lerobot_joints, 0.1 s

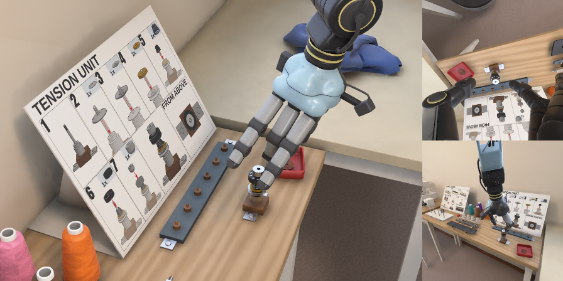R joints 31 21 26 134 144 -18 143, 566 -72 157, 21 -5 -98, 44 90 4, 71, tips 0 -48 176, 30 124 157, 0 46 178, -30 124 158. Torso joints 480. Camera 532 808 778, 15 -80 -58, -98 -20 2
{"j1.pos": 30.6, "j2.pos": 20.8, "j3.pos": 26.2, "j4.pos": 133.8, "j5.pos": 144.0, "j6.pos": -18.2, "j7.pos": 142.7, "grip.pos": 47, "thumb_x.pos": 0.0, "thumb_y.pos": -47.9, "thumb_z.pos": 175.9, "index_x.pos": 30.3, "index_y.pos": 124.3, "index_z.pos": 157.0, "middle_x.pos": 0.0, "middle_y.pos": 46.3, "middle_z.pos": 178.4, "ring_x.pos": -30.3, "ring_y.pos": 123.9, "ring_z.pos": 157.6, "t1.pos": 479.9}

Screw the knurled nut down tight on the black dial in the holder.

{"j1.pos": 31.1, "j2.pos": 13.2, "j3.pos": 25.5, "j4.pos": 140.9, "j5.pos": 140.7, "j6.pos": -10.8, "j7.pos": 142.7, "grip.pos": 58, "thumb_x.pos": 0.0, "thumb_y.pos": -57.9, "thumb_z.pos": 175.9, "index_x.pos": 30.3, "index_y.pos": 124.1, "index_z.pos": 157.2, "middle_x.pos": 0.0, "middle_y.pos": 55.1, "middle_z.pos": 178.4, "ring_x.pos": -30.3, "ring_y.pos": 124.4, "ring_z.pos": 157.6, "t1.pos": 480.3}
